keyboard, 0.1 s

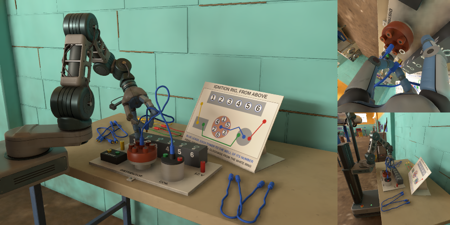R -95 375 1185, 38 73 -57, 83 0 56, 9, tips 0 -12 155, 98 0 155, 0 16 157, -96 0 156. Base. Camera 529, -1 27 96, 100 2 0

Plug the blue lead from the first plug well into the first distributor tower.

> d2 f6 s3 x9
